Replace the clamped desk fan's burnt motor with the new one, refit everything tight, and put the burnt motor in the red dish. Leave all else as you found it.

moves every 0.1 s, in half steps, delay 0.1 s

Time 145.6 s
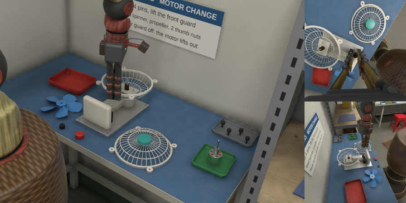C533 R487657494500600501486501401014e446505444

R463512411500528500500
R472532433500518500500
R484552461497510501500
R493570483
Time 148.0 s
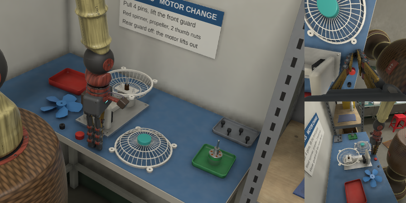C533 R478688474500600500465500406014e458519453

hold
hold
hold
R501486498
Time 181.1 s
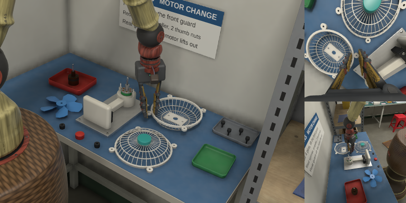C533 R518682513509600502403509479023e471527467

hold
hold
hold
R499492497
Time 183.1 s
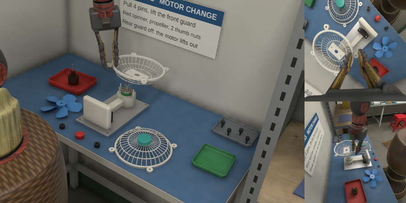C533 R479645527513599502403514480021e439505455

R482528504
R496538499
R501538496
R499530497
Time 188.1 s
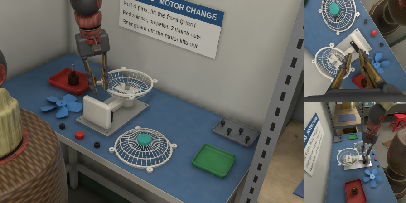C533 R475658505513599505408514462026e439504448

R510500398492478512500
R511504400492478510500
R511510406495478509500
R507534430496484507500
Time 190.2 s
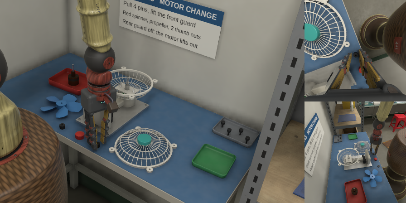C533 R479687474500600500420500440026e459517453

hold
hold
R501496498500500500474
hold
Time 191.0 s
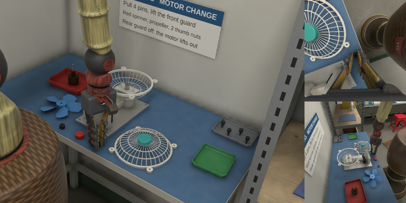C533 R479688474500600500420500440015e460518454

hold
hold
hold
hold
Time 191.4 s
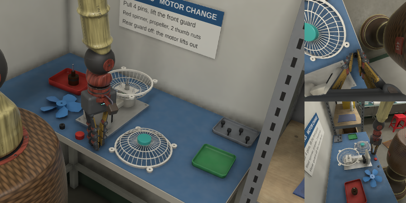C533 R479688474500600500420500440014e460518454

R499494497
R499474497
R501448498
R501416498
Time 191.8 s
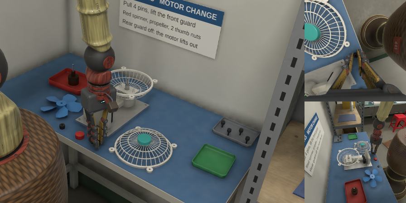C533 R479684474500600500420500440014e459516453

R501398498
R503398503500498500500
R506412513499496502500
R519440543497490501500
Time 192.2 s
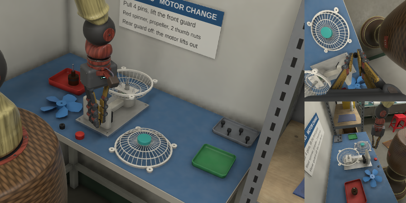C533 R479664475501600501420501439014e446504440

R532466572497484501500
R538484593499480502500
R539490602502478501500
R539490602503478499500
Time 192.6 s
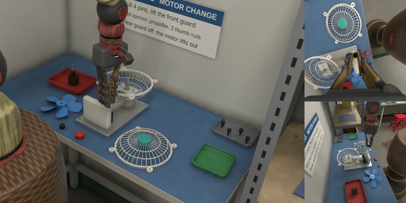C533 R486657491499600499428499430014e446503443

R540488600503476499500
R540488600504476499500
R542490601504478499500
R541494596502478501500
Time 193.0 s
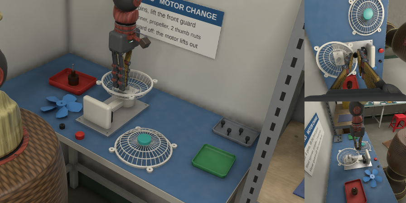C533 R494656514500600500442500419014e452508456

R535498588502480501500
R524514561503486499500
R511528529
R502522505503498499500
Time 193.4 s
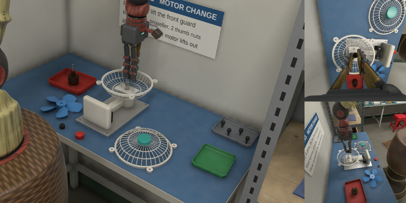C533 R501658531500600499453499412014e458515467

hold
hold
hold
hold
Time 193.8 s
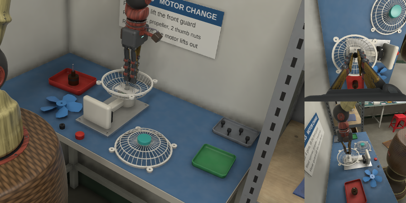C533 R501660531500600500453500412014e459517469

hold
hold
hold
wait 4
R507514492
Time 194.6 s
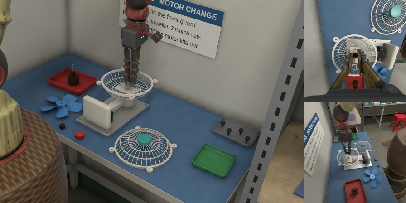C533 R501660531500600500453500412014e459517469

R512530489
R510534491
R504524495
R499512496
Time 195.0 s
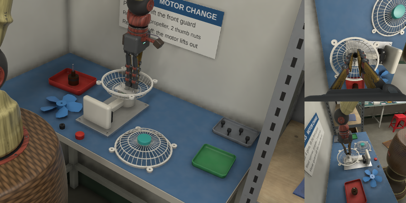C533 R503665530500600500453500412014e462520471

hold
hold
R499504497
R499510497500500500512
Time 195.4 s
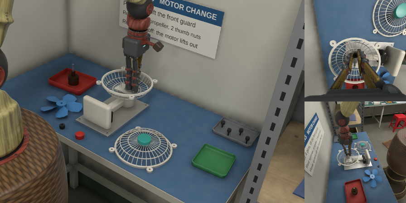C533 R503667530500600500453500412014e462521471

R499508497
hold
hold
hold
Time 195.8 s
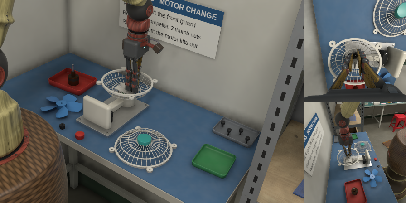C533 R503669530501600500453500412015e462521472

hold
hold
R492494493
R486494491
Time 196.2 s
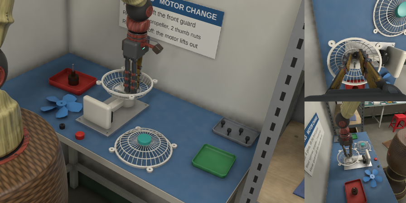C533 R503669530500600500453500412026e462522472

R498494487
R520496486
R530496493
R524496510
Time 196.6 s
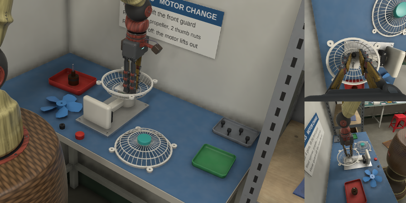C533 R503669528500600500453501412026e462521471

R489498526
R457498528
R465496505
R491496478
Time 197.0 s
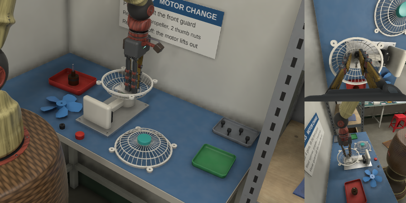C533 R502669532500600500453500412027e462522474

R516496465
R528496474
R530496493
R521498512
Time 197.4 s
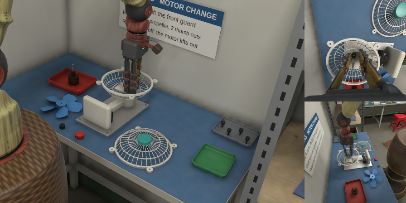C533 R503669528500600501453501412027e462521471

R489498526
R457498526
R465496505
R491496478
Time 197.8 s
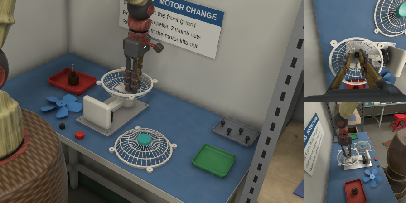C533 R502669532500600499453500412027e462522474

R515496467
R528496474
R530496493
R520496511
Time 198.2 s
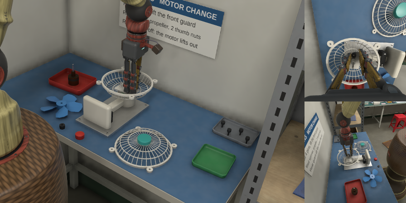C533 R503669528500600501453501412027e462521471

R487496527
R457498526
R465496505
R491496478
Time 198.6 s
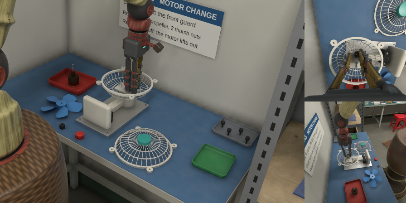C533 R502669532500600500453500412026e462522473

R516496465
R530498474
R530498491
R521498512
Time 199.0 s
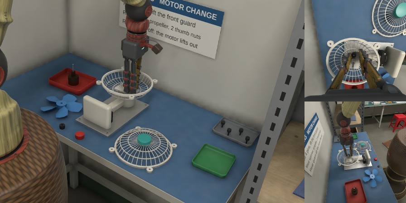C533 R503669528500600501453501412026e462521471

R488496528
R457498528
R465496505
R491496478
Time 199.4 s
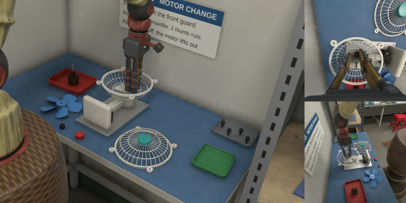C533 R502669532500600500453500412027e462522474

R516496465
R528496474
R530498493
R520498511
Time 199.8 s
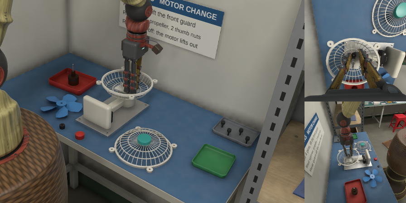C533 R503669528500600501453501412027e462521471

R487496525
R457496528
R465496505
R491496478
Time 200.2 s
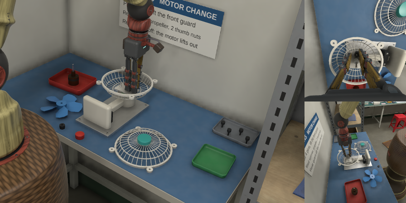C533 R502669532500600500453500412027e462522474

R516496465
R528496474
R519498481
hold
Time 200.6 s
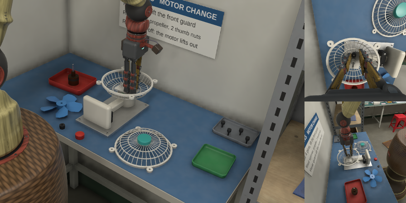C533 R503669528500600501453501412027e462521471

hold
hold
R509496505
R514496515
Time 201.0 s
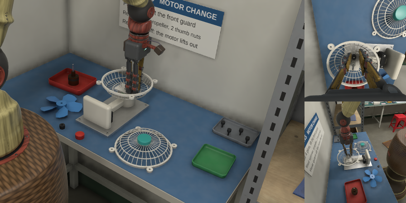C533 R504669528501600501453501412027e463521471

R488498528
R459498526
R465496505
R491496478
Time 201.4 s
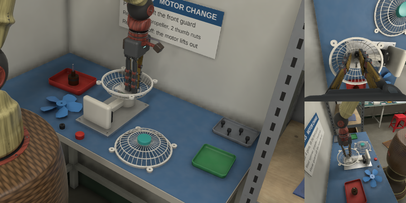C533 R502669532500600500453500412027e462522474

R513496467
R528496474
R530498493
R521498512
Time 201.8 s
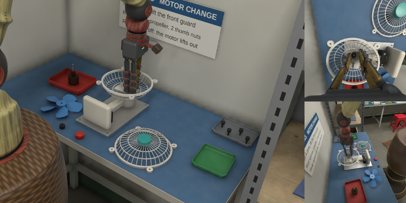C533 R503669528500600501453501412027e462521471

R487498525
R457496526
R465496505
R491496478
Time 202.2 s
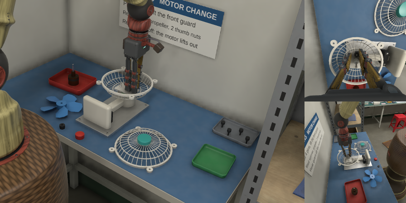C533 R502669532500600500453500412027e462522473

R515496467
R530496474
R530498491
R520498511
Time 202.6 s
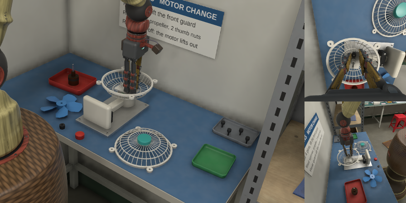C533 R503669528500600501453501412026e462521471

R487496527
R457496528
R465496505
R491496478
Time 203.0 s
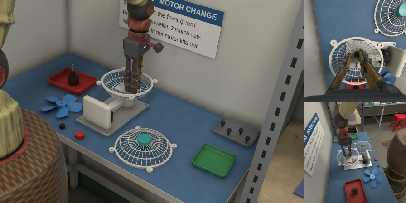C533 R502669532500600500453500412027e462522473

R516496465
R530496474
R530498493
R520498511
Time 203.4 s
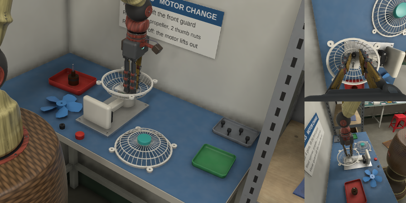C533 R503669528500600501453501412027e462521471

R487496525
R457496526
R465496505
R491496478
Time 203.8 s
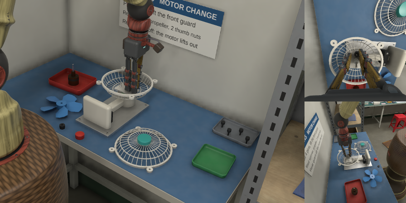C533 R502669532500600500453500412027e462522473

R516496465
R530496474
R532498492
R522498510
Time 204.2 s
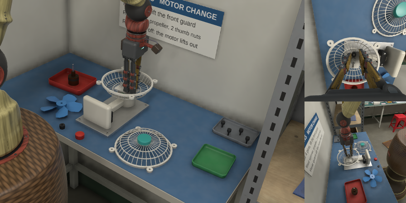C533 R503669528500600501453501412026e462521471

R489496526
R457496528
R462496506
R488496479
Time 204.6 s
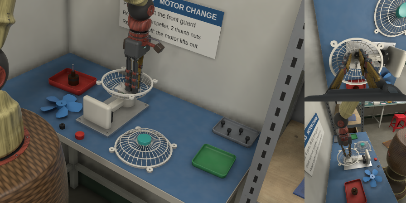C533 R502669532500600500453500412027e462522473

R515496467
R528496474
R516502491
R500504506499494502500
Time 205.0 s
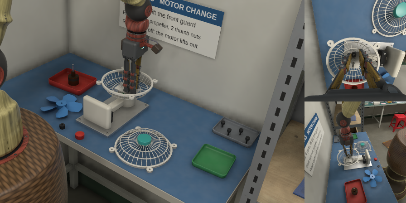C533 R503669528500600501453501412027e462521471

R494502511500460500500
R498498506500422500500
R501496498500404500500
R501496496500410500500
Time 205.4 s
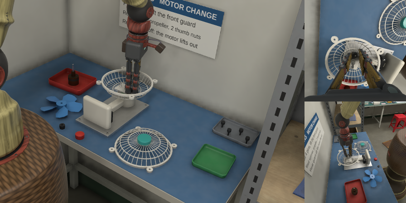C533 R503670530500600500481500402026e463522472

R499496496500444500500
hold
R499496497502496501500
R501496498502500501474
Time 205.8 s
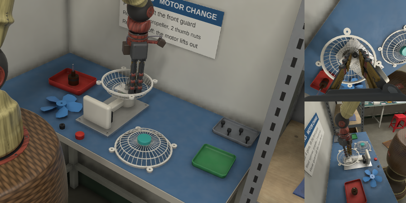C533 R503670530500600500524500403026e463522472

hold
hold
R499498497
hold
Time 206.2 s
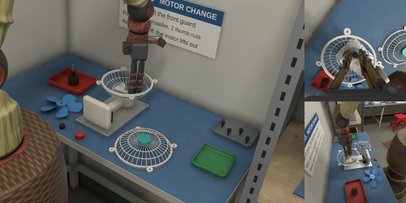C533 R503669530499600500524500403022e463522472

hold
hold
hold
hold
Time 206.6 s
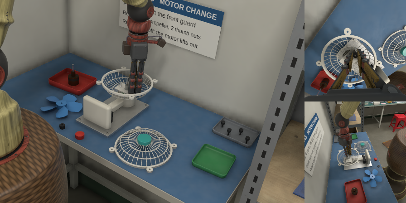C533 R503670530500600500524501403015e463522472

hold
R499496496500528500500
R499496496500554500500
R499496496498566499500
